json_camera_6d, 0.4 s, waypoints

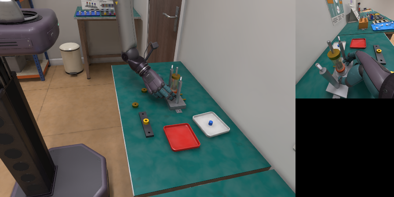R 100 -26 796, 68 49 54, 20 59 -78, 45, tips 14 16 124, 23 78 125, 7 74 125, -9 40 66, -22 39 60. Base. Camera 485, 5 -81 -59
{"arm": {"position": [0.100, -0.026, 0.796], "rotation": [0.704, -0.641, -0.306, 0.196, 0.588, -0.785], "gripper": 0.045, "thumb": [0.014, 0.016, 0.124], "index": [0.023, 0.078, 0.125], "middle": [0.007, 0.074, 0.125], "ring": [-0.009, 0.040, 0.066], "little": [-0.022, 0.039, 0.060]}, "base": [0.000, 0.000, 0.000]}

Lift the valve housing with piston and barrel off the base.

{"arm": {"position": [0.101, -0.032, 0.792], "rotation": [0.704, -0.641, -0.305, 0.196, 0.589, -0.784], "gripper": 0.028, "thumb": [0.015, 0.031, 0.122], "index": [0.023, 0.071, 0.124], "middle": [0.006, 0.069, 0.123], "ring": [-0.010, 0.040, 0.063], "little": [-0.020, 0.039, 0.057]}, "base": [0.000, 0.000, 0.000]}
